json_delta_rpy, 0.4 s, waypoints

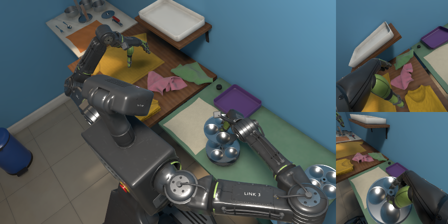R 377 -70 215, -22 46 -86, 91 42 0, 7, tips 16 31 124, 17 61 125, 6 45 62, -10 43 56, -22 42 51. L 377 430 318, 0 0 -100, -100 0 0, 96, tips 15 12 123, 21 -106 124, 4 -106 125, -13 -107 122, -28 -104 102. Base. Camera -121 -529 1182, 33 55 -77, 72 -67 -18

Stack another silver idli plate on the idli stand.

{"right": {"position": {"x": -5.2, "y": -1.1, "z": -3.7}, "rotation": {"roll": 0.0, "pitch": -0.2, "yaw": 0.1}, "grip": 0.00, "thumb": {"thumb_x": 1.6, "thumb_y": 16.6, "thumb_z": -5.7}, "index": {"index_x": 1.7, "index_y": -15.5, "index_z": -5.8}, "middle": {"middle_x": 0.0, "middle_y": -0.8, "middle_z": 0.0}, "ring": {"ring_x": -0.1, "ring_y": 0.3, "ring_z": -0.1}, "little": {"little_x": 0.4, "little_y": 0.0, "little_z": -0.1}}, "left": {"position": {"x": 0.4, "y": 0.1, "z": -0.2}, "rotation": {"roll": 0.0, "pitch": -0.1, "yaw": 0.0}}, "base": {"forward": 0.0, "left": -0.3, "turn_left": 0.0}}
